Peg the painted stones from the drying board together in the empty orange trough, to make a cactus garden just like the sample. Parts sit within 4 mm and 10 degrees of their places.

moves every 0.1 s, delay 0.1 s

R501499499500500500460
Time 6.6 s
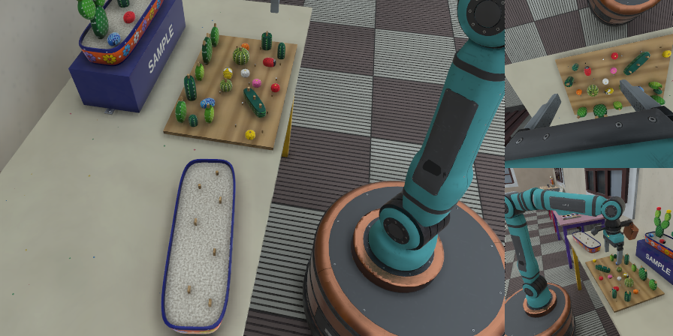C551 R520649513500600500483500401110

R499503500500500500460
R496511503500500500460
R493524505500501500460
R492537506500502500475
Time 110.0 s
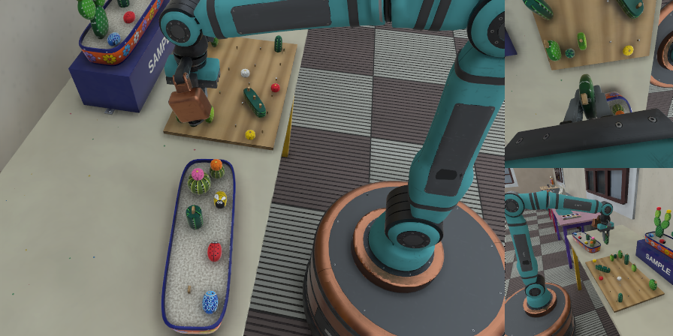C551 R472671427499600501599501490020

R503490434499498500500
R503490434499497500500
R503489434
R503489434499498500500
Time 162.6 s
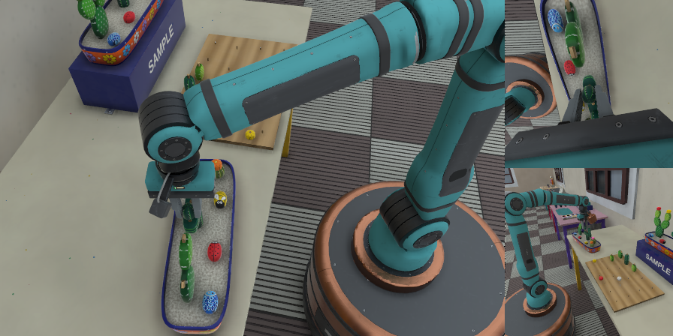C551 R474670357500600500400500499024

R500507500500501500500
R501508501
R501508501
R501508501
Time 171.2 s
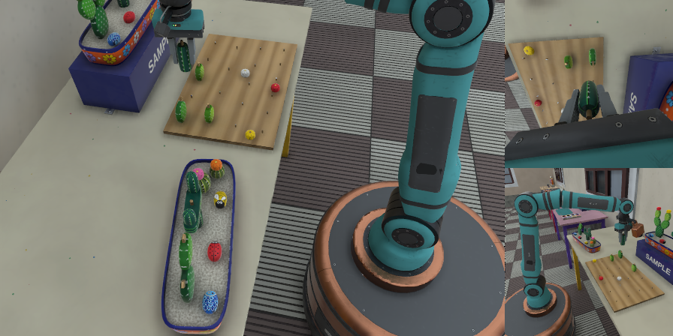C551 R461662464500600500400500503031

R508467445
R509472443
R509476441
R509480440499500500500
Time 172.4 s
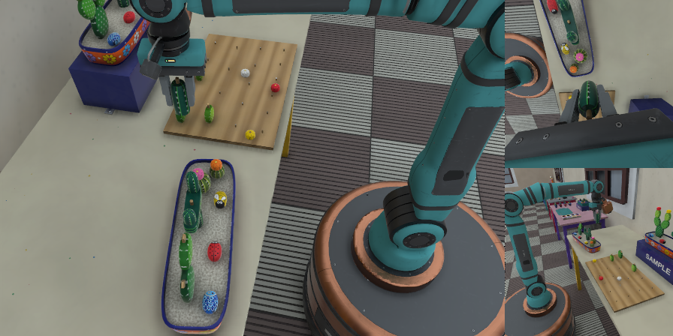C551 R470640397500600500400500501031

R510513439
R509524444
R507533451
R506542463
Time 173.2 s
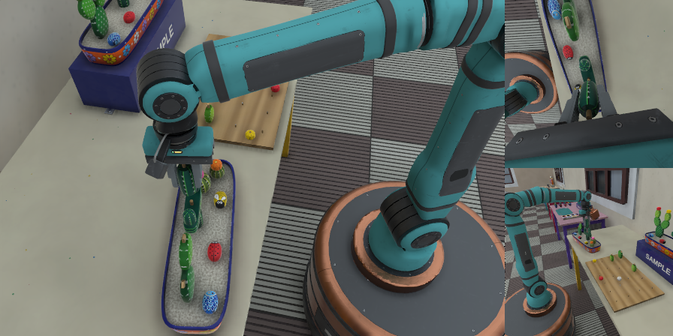C551 R474662367500600499400500501031

R501509500
hold
hold
hold
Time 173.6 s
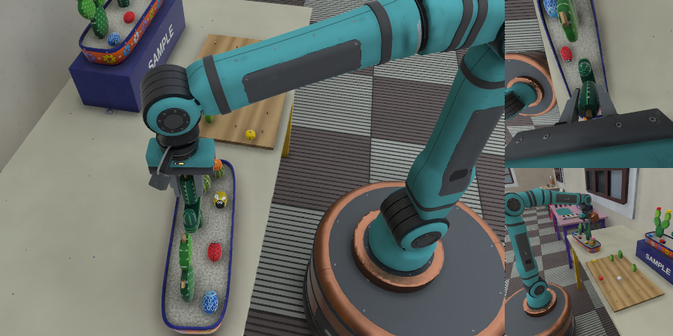C551 R474665366500600499400500501031

hold
hold
R501498502
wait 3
R501501501500499501500
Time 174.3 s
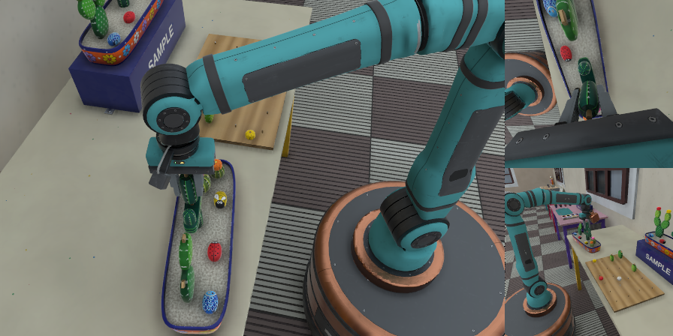C551 R474665367500600499400500501031

R502504501
R502507500
R501508500500499500500
R501508500
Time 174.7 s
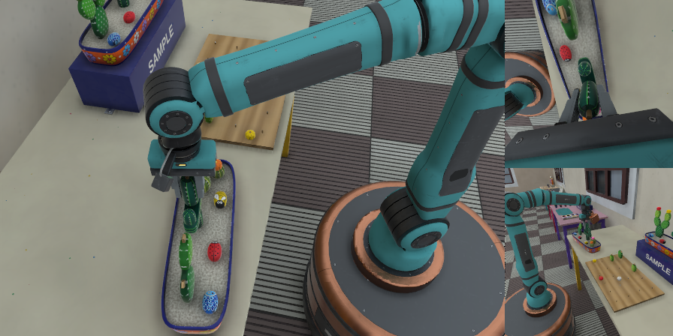C551 R474668367499600499400499500031

R501508501
R501506501
R501504501
R501501501
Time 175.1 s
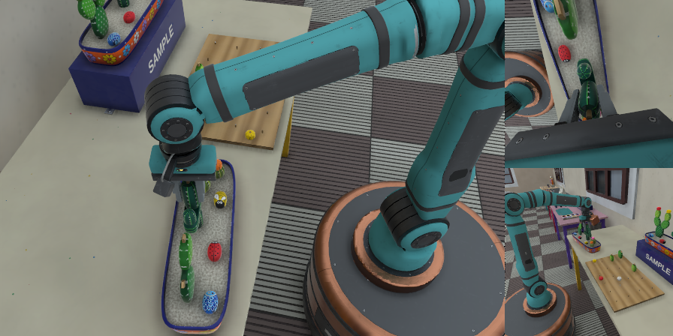C551 R474670367499600499400499499031

R501499501
hold
hold
R501499500500500500512
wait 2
R501499501
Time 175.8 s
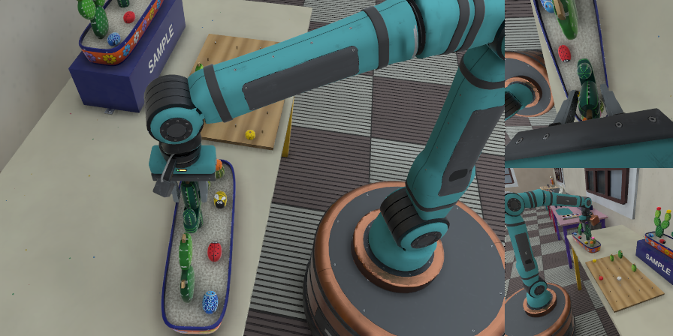C551 R474671367500600499400500499043

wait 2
R501489500
R501478500
R501464500
R501457502
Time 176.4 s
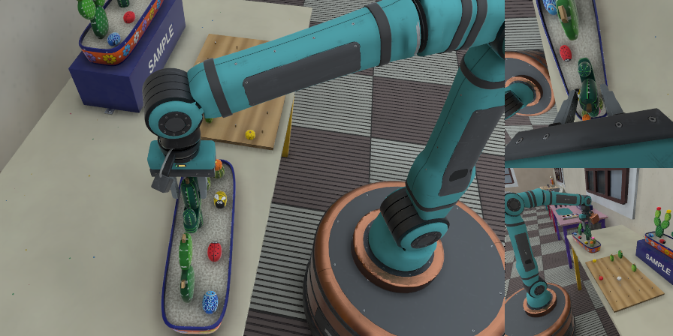C551 R474666367499600499400499499043

R499459509
R497469519500501500500
R493485535500502500500
R491497548500503500500
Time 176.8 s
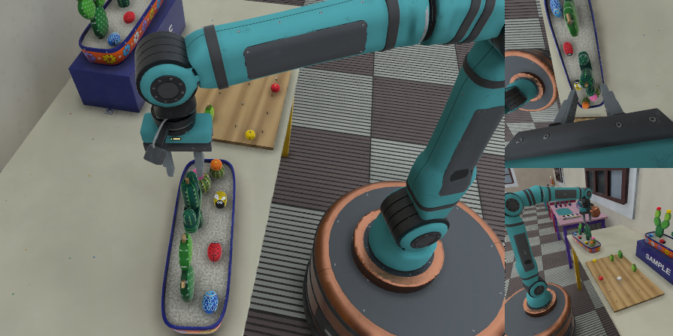C551 R473652373499600499400499500043

R489507558500503500500
R488512561500503500500
R488514562501503500500
R488515562501504500500
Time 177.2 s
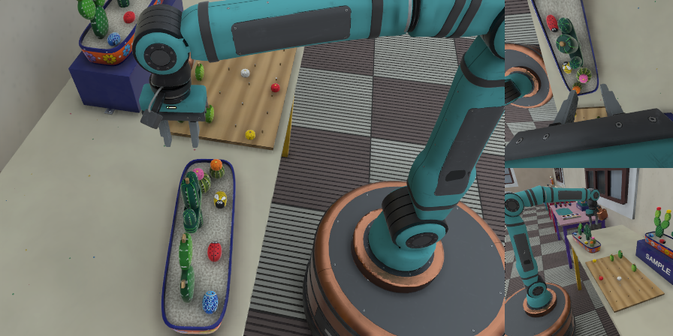C551 R468656394500600499400500504043

R488515562501504500500
R488515562501505500500
R488515562501505500500
R488515562501504500500
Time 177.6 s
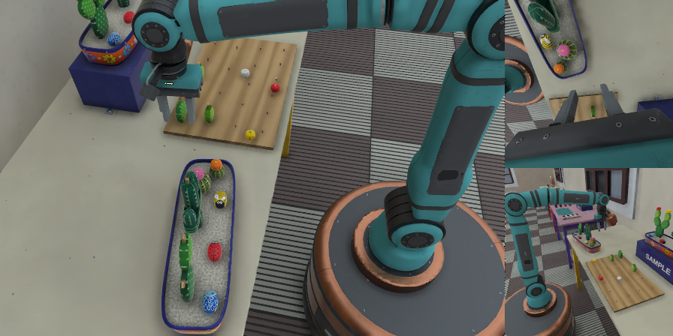C551 R464662417500600499400500510043

R487516561501504500500
R488517561501504501500
R488521560501504501500
R489525557501503500500
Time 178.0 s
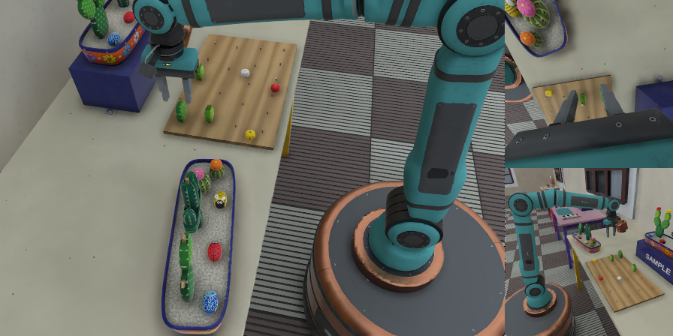C551 R459668439499600499401500515043

R490531550501503500500
R491534541501503500500
R495531526
R498525513
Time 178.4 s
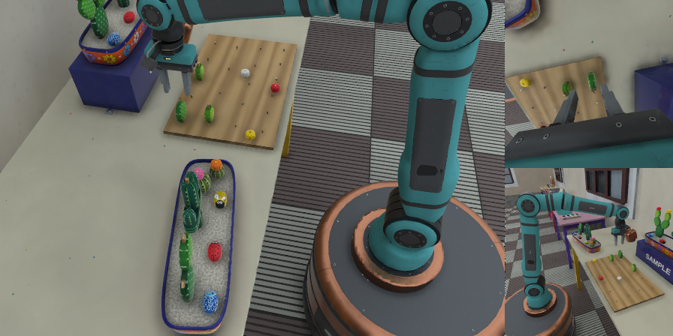C551 R456678454500600499402500518043

R500515504
R501508500
R500503499
R500501499
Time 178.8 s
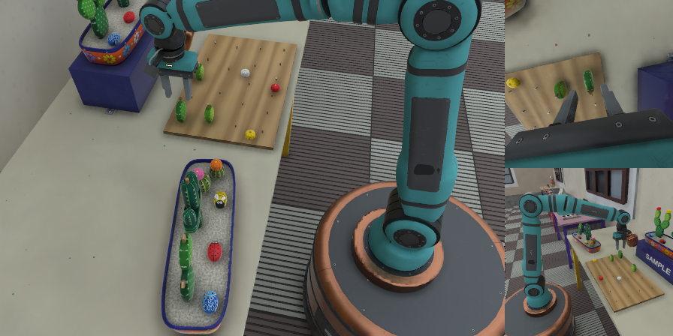C551 R456684456500600500402500518043

hold
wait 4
R501499498
hold
hold
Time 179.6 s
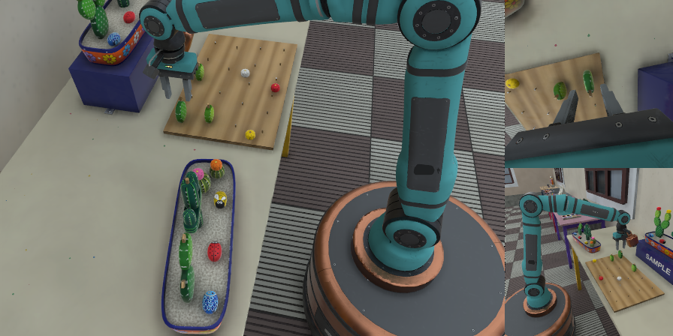C551 R456685456500600500402500518043

hold
R500511500500501500491
R500524499
R500533499
R501532499
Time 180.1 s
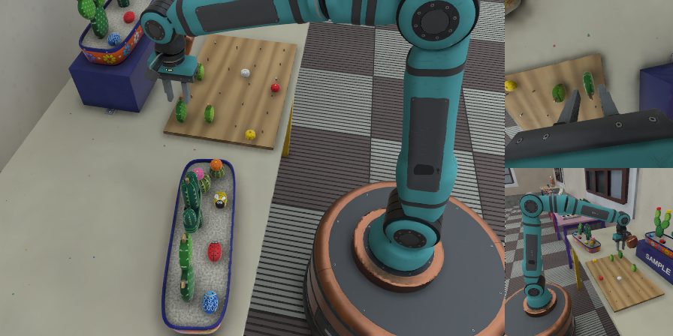C551 R455690456500600500402500519034

R501523500
R501515500
hold
hold
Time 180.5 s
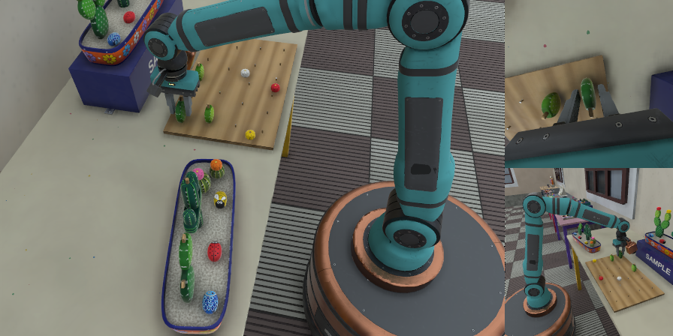C551 R456699456500600500402500519034

hold
R501499499500500500466
hold
hold
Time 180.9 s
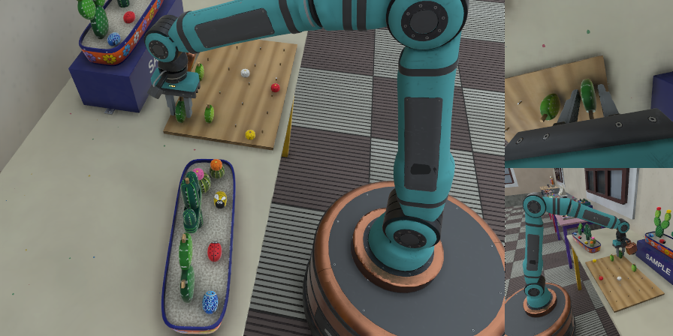C551 R456699456500600500402500519020

hold
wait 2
R500489500
R501477498
R502461492502500500500
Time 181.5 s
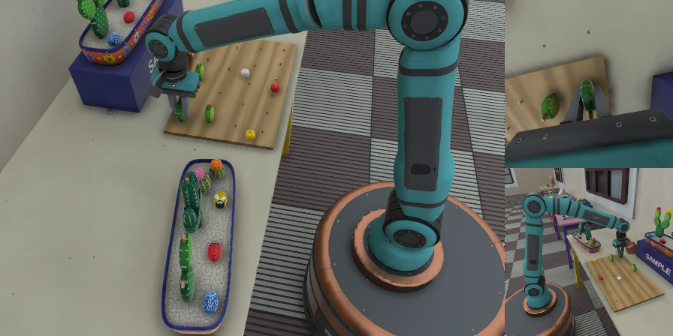C551 R455696456500600500402500519020

R504451483503500500500
R505449471504499499500
R506453460505498499500
R507459451506498499500
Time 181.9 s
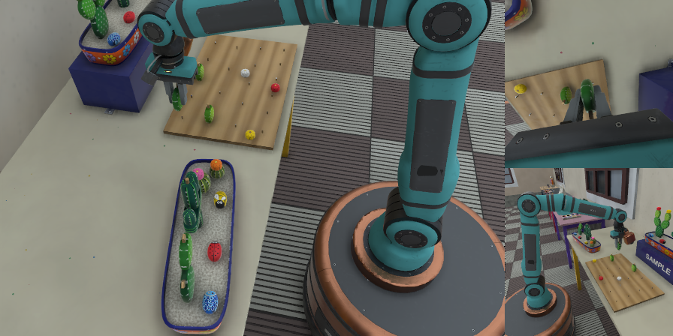C551 R457679447501600504402500518020

R509463446506498499500
R510468443507498499500
R510472442507498499500
R509474441508498499500
